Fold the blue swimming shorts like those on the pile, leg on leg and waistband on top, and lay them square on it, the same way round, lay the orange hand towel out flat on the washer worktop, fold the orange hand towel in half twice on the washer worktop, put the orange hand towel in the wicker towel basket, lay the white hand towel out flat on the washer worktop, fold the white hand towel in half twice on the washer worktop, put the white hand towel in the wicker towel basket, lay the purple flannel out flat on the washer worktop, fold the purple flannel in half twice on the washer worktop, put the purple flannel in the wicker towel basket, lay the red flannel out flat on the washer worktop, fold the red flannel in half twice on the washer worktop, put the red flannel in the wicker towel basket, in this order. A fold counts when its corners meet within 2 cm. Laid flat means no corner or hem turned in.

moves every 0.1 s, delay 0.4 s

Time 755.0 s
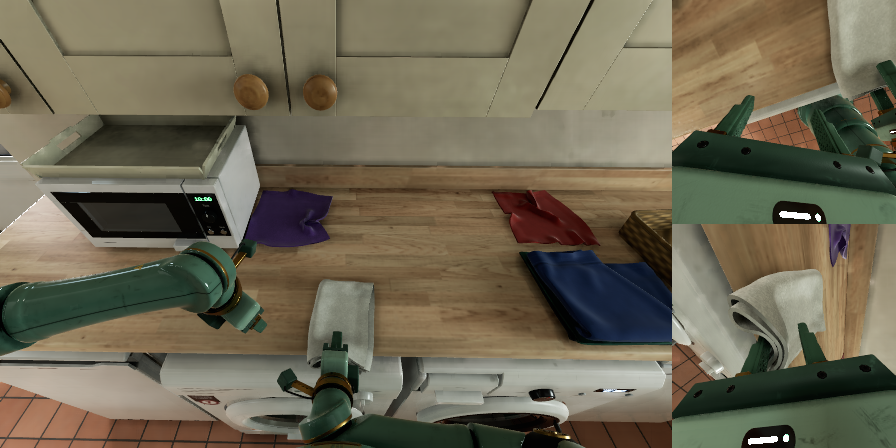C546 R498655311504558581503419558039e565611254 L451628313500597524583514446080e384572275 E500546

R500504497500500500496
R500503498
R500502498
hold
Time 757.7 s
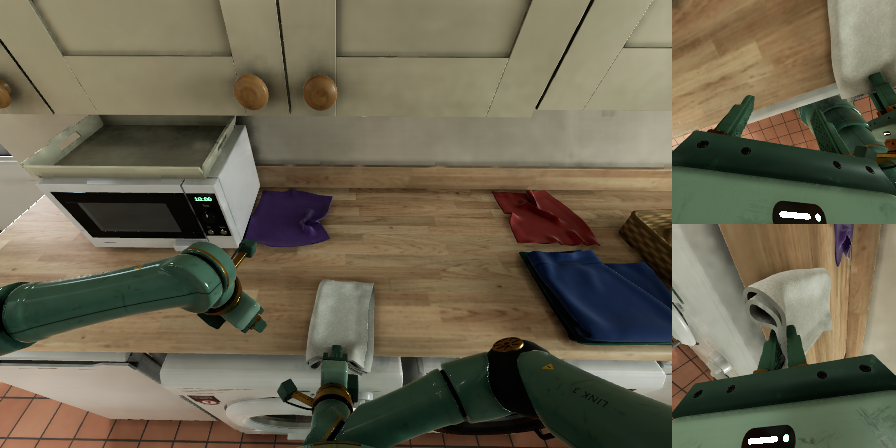C546 R498658308504558581503419558010e558595283 L451628313500597524583514446080e384572275 E500546

R500463512492500501500e512484514
R501464512492500500500e511483514
R502463512492500500500e509483513
R502463513492500500500e508482512
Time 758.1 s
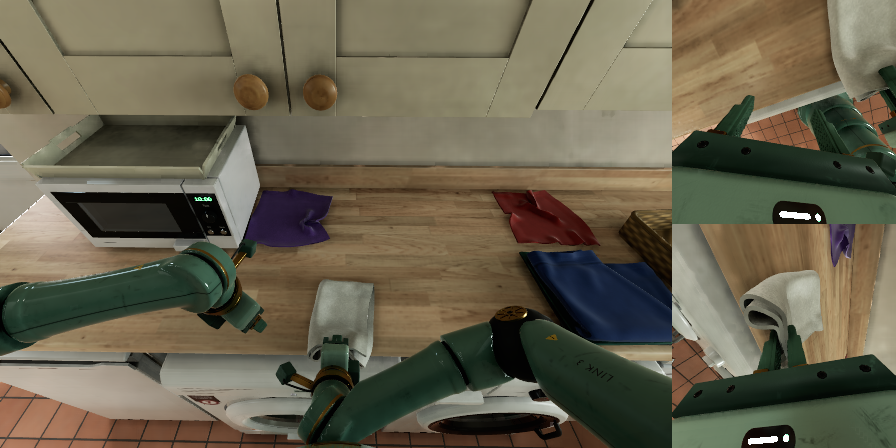C546 R498647311504566575503424565010e562589289 L451628313500597524583514446080e383572275 E500546

R502463513492500500500e507481512
R502463513492499500500e506480512
R502464513492499501500e506479512
R504466512493500501500e507478512
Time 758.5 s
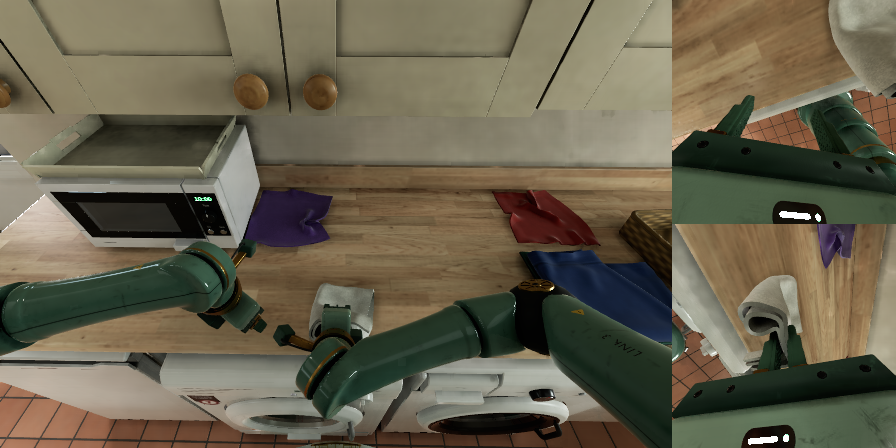C546 R498630316503574567503433574010e566581295 L451628313500597524583514446080e384571275 E500546

R507467511494500500500
R513467509495499500500
R521467507496498500500
R528469505496498500500
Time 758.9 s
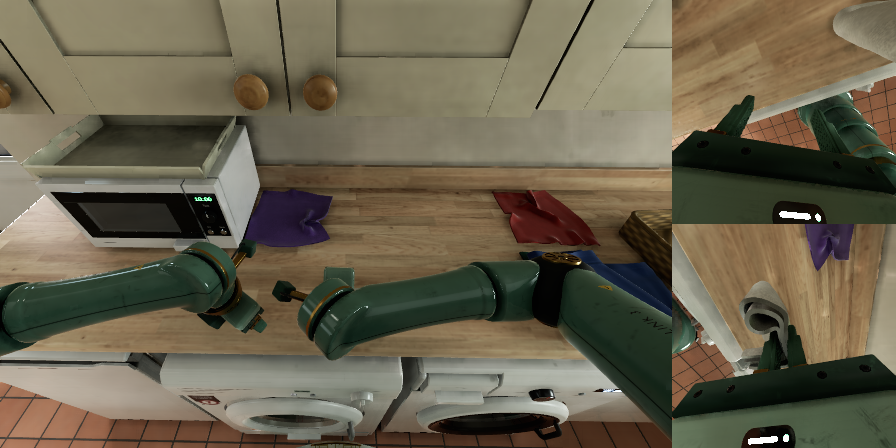C546 R499615322502581559503441581010e569573300 L451628313500597524583514446080e384572275 E500546

R533471503496499500500
R534477502496499500500
R534483502497499500500
R534487503498499500500e534496485
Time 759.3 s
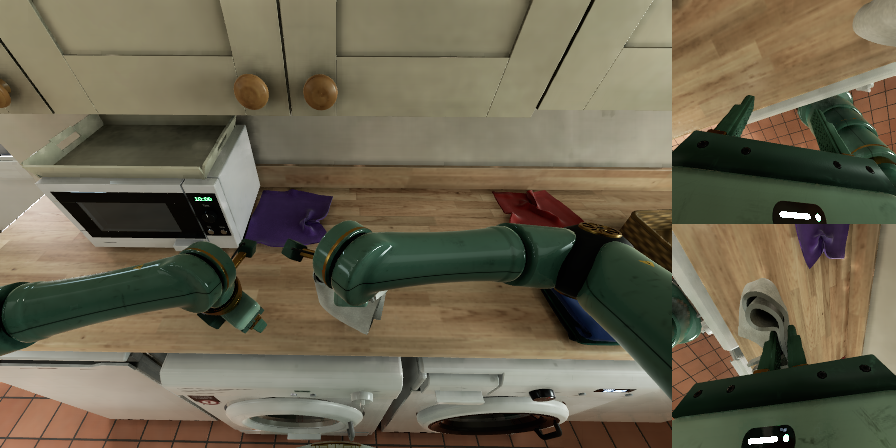C546 R506601326500584554501446584010e578563302 L451628313500597524583514446080e384572275 E500546

R535490503499499499500
R537492502499499499500
R538492501499499500500
R540493500499498500500
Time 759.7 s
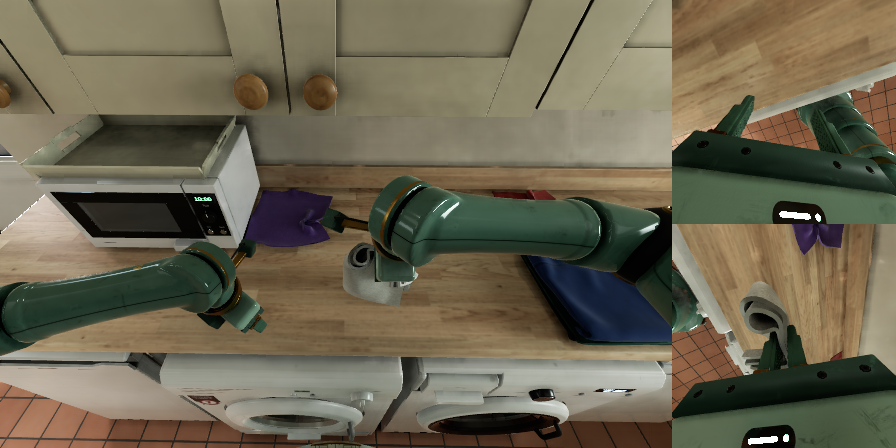C546 R520591327499586551499449586010e593557298 L451628313500597524583514446080e384572275 E500546

R541494500
R539496499500499500500
R534497499500499500500
R527498499
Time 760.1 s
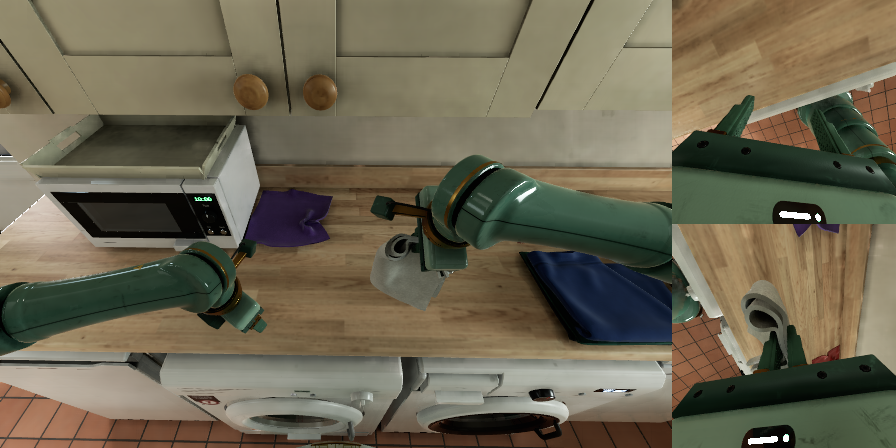C546 R534588328498587550498450587010e604556291 L451628313500597524583514446080e384572275 E500546

R520499500
R512500500
hold
R501500499499499499500
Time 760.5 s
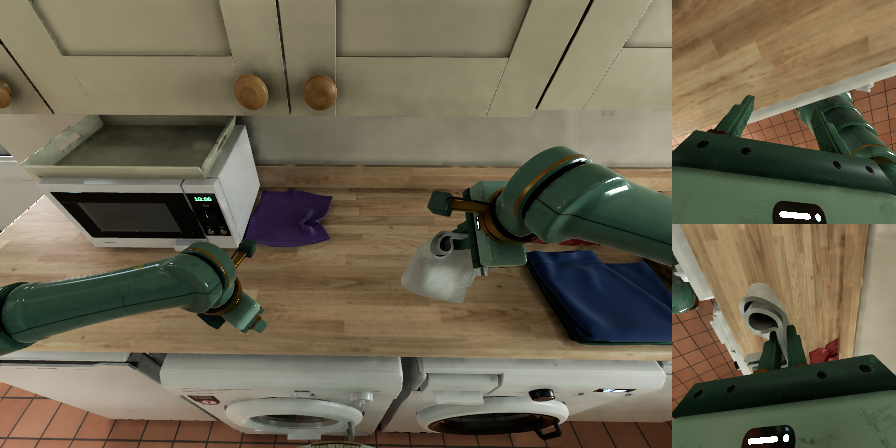C546 R550586328497586550496450586010e618554278 L451628313500597524583514446080e383572275 E500546

hold
hold
hold
hold
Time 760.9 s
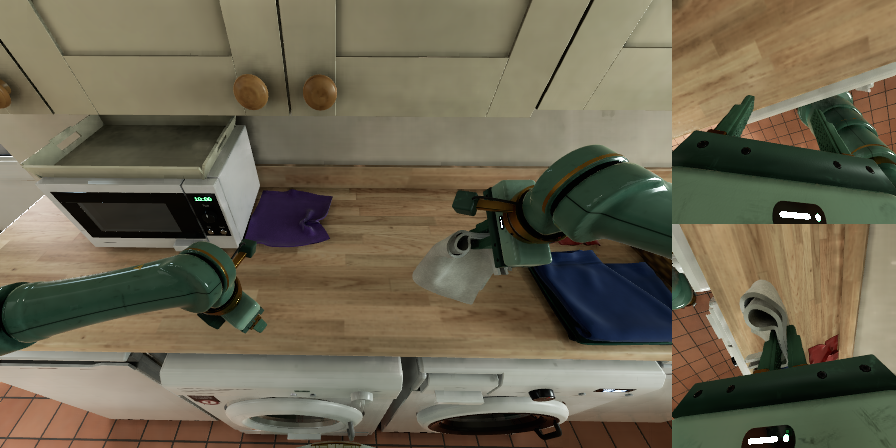C546 R556586328497587550496450586010e622553273 L451628313500597524583514446080e383572275 E500546

hold
B500498500
B500494500
B500491500
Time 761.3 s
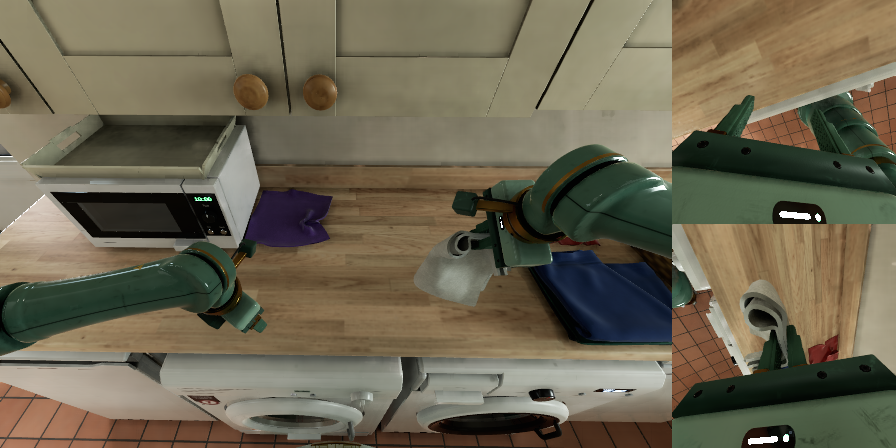C546 R556586328498587550495450587010e622553273 L451628313500597524583514446080e383572275 E500546

B500487500
B500483500
B500480500
B500477500
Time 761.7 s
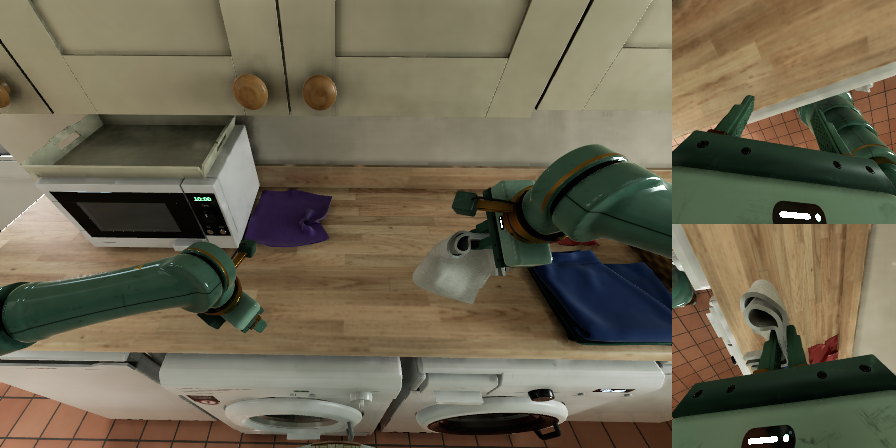C546 R556586328498587550495450587010e623553273 L451628313500597524583514446080e385572275 E500546

B499474499
B499471499
B500467500
B500464500
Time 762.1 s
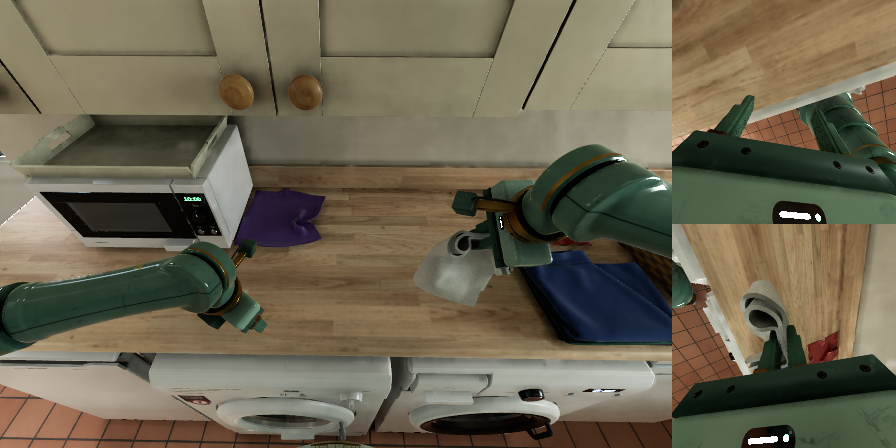C546 R556586328498587550495450587010e622553273 L451628313500597524583514446080e384572275 E500546

B500462500
B500459499
B499456499
B499454500
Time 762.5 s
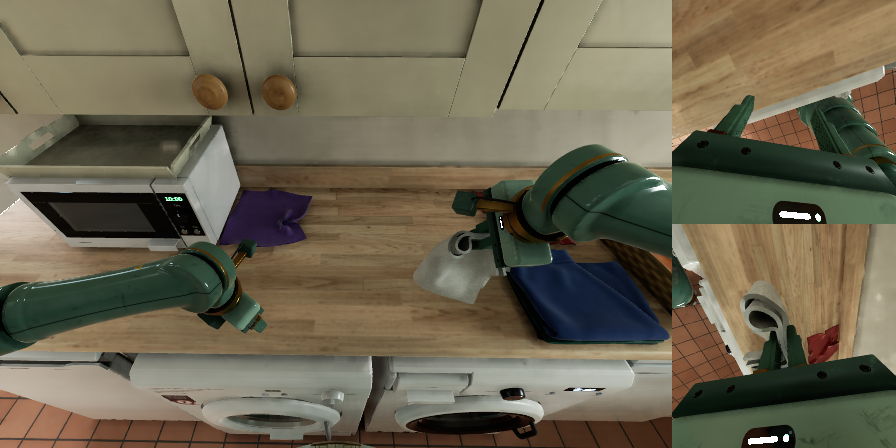C546 R556586328498587550495450587010e624553273 L451628313500597524583514446080e386572275 E500546

R501499499 B500452500
B500450499
B499449499
B499447500
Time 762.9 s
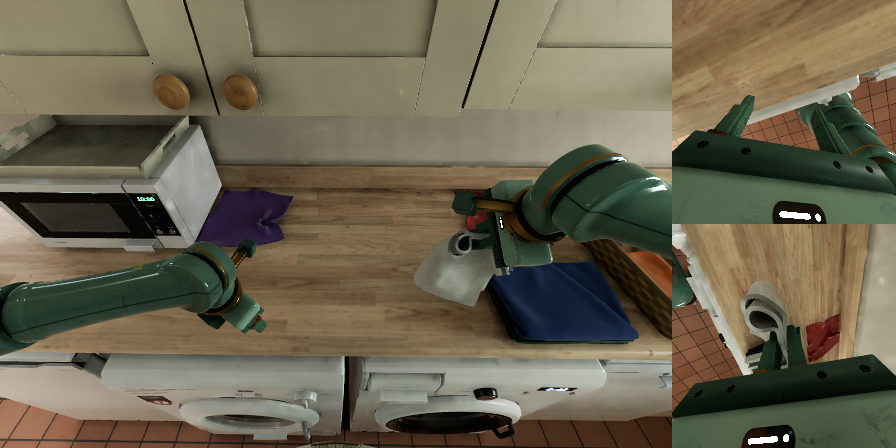C546 R556586328498587550495450587010e625553273 L451628313500597524583514446080e386572275 E500546

B499446500
B499445499
R500500500 B500444499
B500443499
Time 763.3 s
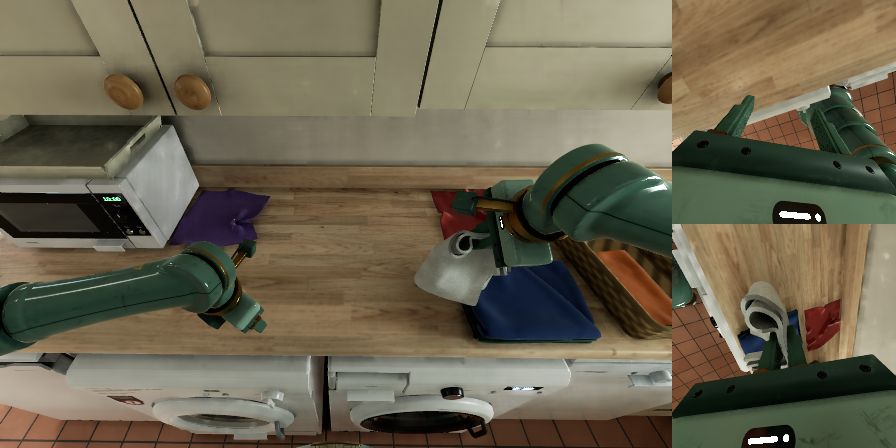C546 R556586328498587549495450587010e625553273 L451628313500597524583514446080e386572274 E500546

B499443499
B499443500
B500443500
B500443499
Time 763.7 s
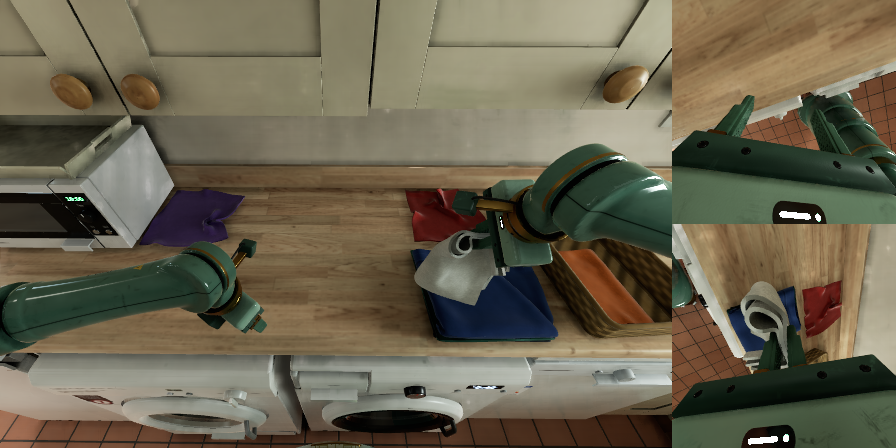C546 R556586328498587550495450587010e622553273 L451628313500597524583514446080e384572275 E500546

B499444499
B499445499
B500446499
B500447500
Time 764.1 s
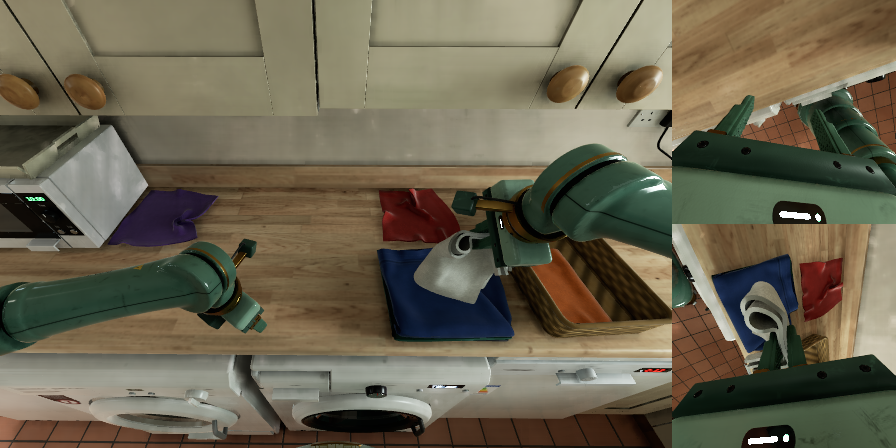C546 R556586328498587550495450587010e625553274 L451628313500597524583514446080e387572275 E500546

B499448500
B499450499
B500452499
B500454500
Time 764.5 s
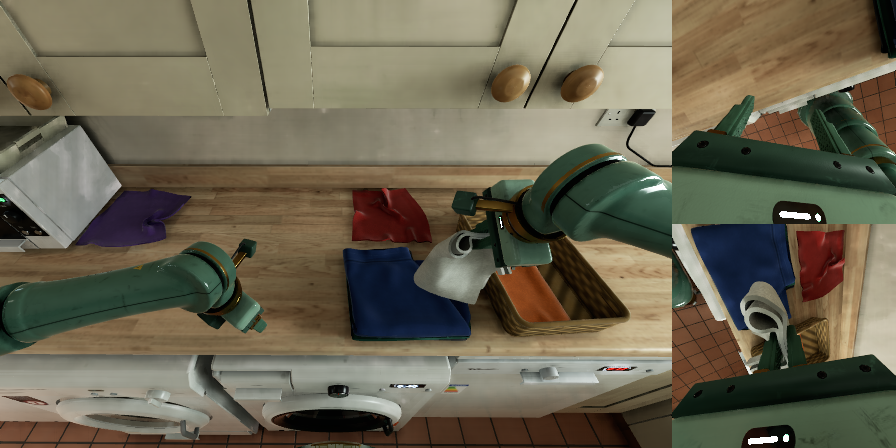C546 R556586328498587550495450587010e625553274 L451628313500597524583514446080e386572275 E500546

B499456500
B499458500
B500461499
B500464499
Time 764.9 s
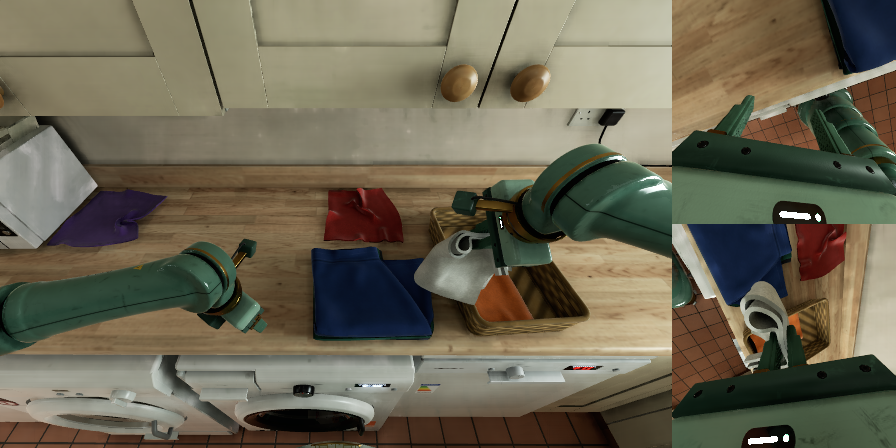C546 R556586328498587550495450587010e622553273 L451628313499597524583514446080e383572275 E500546

B500467500
B500470500
B499473500
B499476500
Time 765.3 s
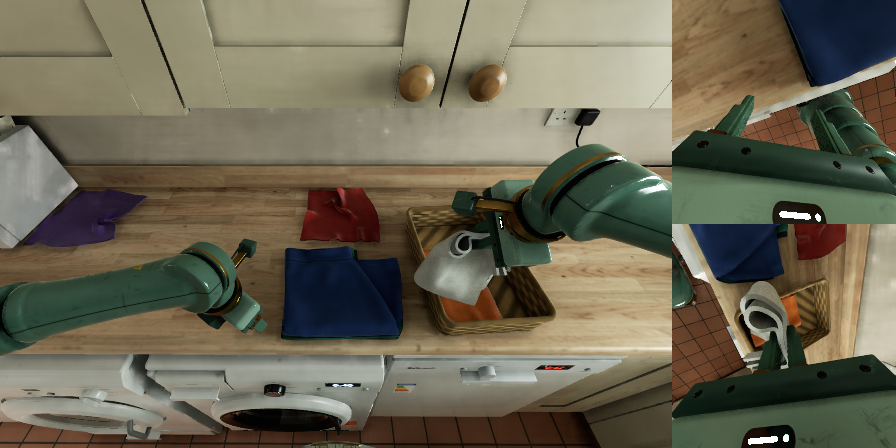C546 R556586328498587550495450587010e624553274 L451628313499597524583514446080e385572275 E500546

B500479500
B500483499
B500487499
B500490500
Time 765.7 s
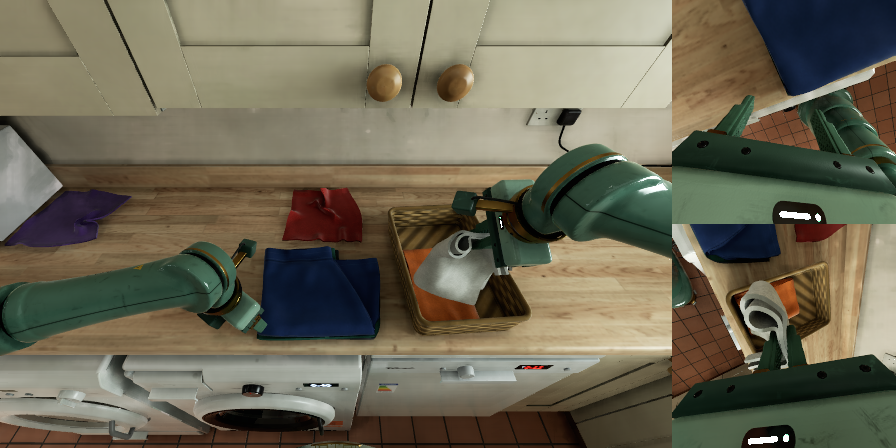C546 R556586328498587550495450587010e623553273 L451628313499597524583514446080e384572275 E500546

B500493500
hold
hold
hold
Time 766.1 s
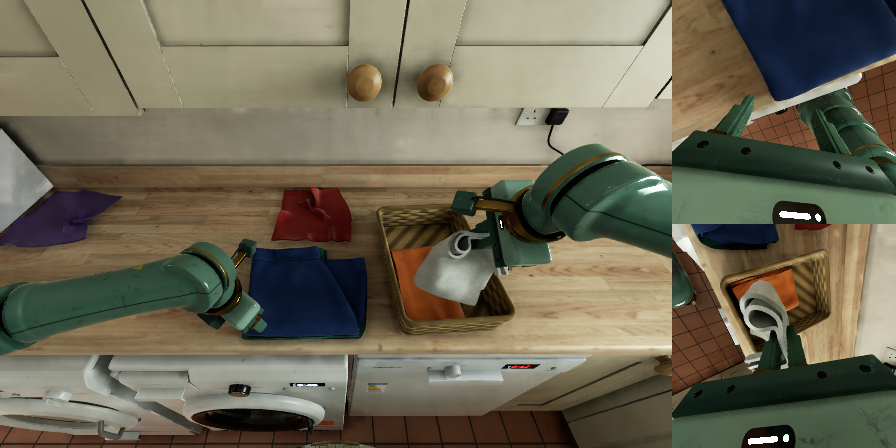C546 R556586328498587550495450587010e622553273 L451628313499597524583514446080e384572275 E500546

hold
hold
hold
hold
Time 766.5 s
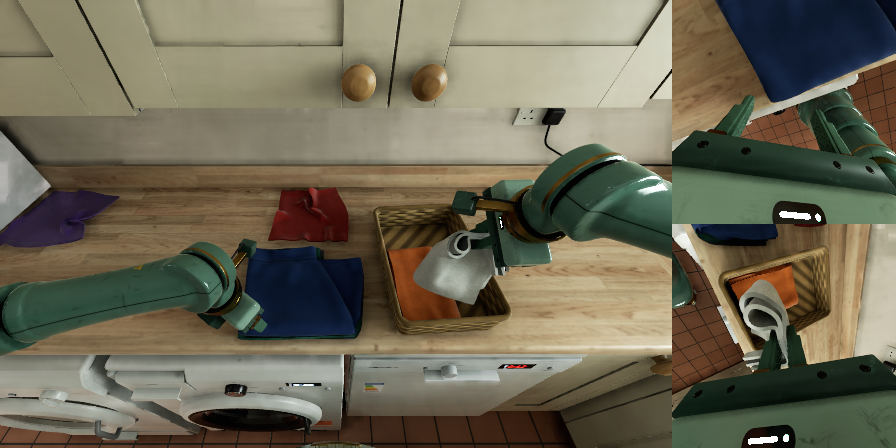C546 R556586328498587550495450587010e622553273 L451628313499597524583514446080e383572275 E500546

hold
hold
hold
hold
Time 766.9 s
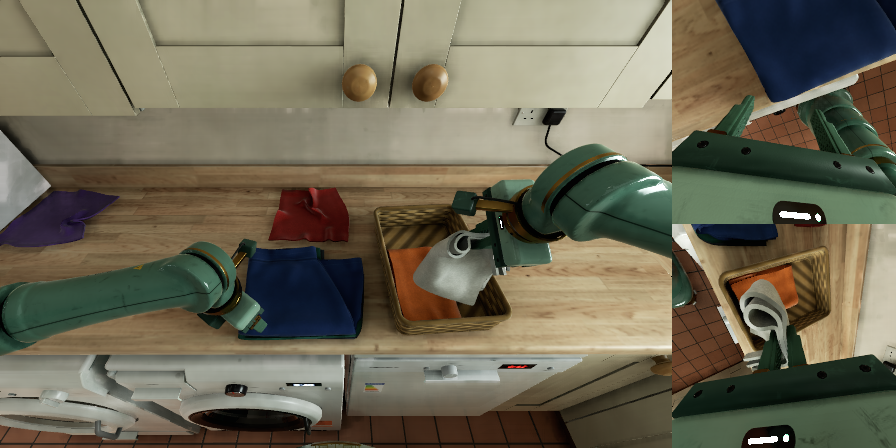C546 R556586328498587550495450587010e622553273 L451628313500597524583514446080e383572275 E500546

hold
hold
hold
hold
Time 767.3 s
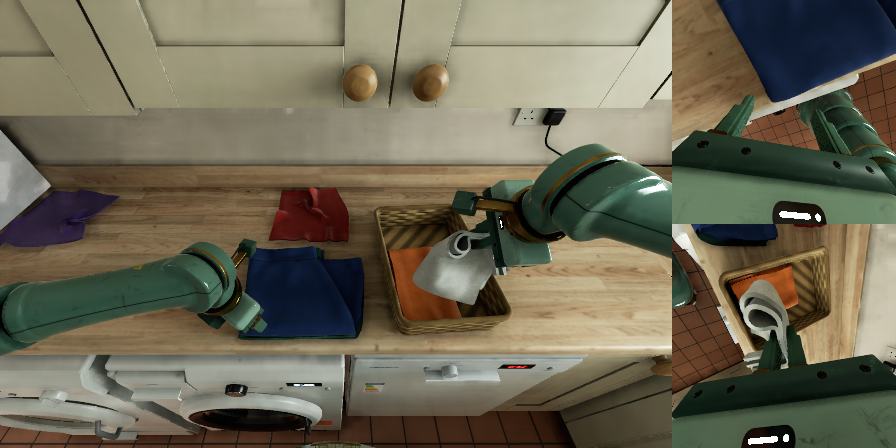C546 R556586328498587550495450587010e622553273 L451628313500597524583514446080e383572275 E500546

hold
hold
hold
hold
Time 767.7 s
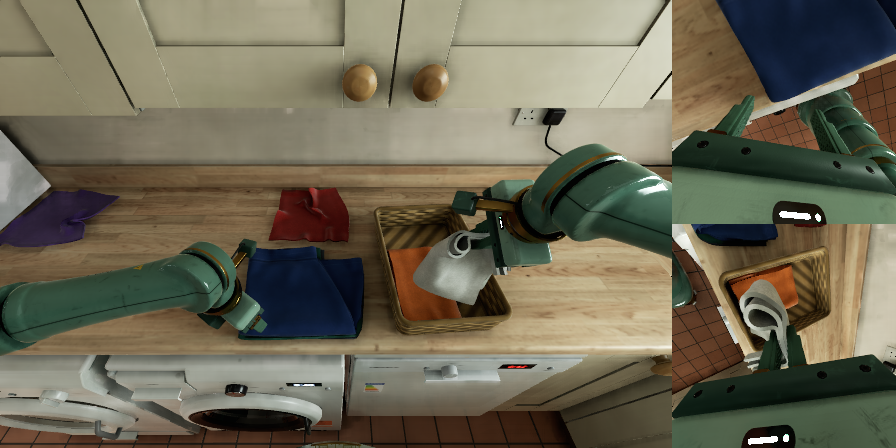C546 R556586328498587550495450587010e622553273 L451628313500597524583514446080e384572275 E500546

hold
R500501506
R500503512501500500500
R499505518502499500500
R499506522502499500500
R499507524502499500500
R499506524502499500500
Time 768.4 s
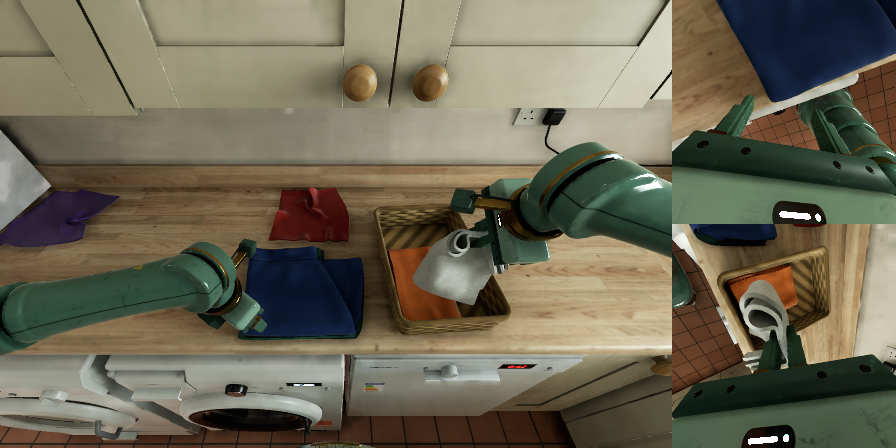C546 R556587330498587550495450586010e621554274 L451628313500597524583514446080e383572275 E500546

R499506523503499500500
R498507523
R498508523503500500500
R499507524503500500500
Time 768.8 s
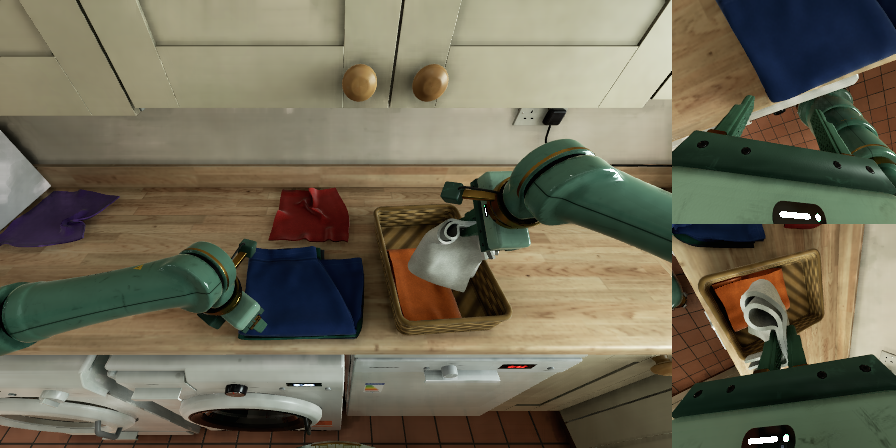C546 R555590341497585552494448585010e618557277 L451628313500597524583514446080e384572275 E500546

R499507523503500500500
R498507523504499500500
R498508523504499500500
R499508523504500500500
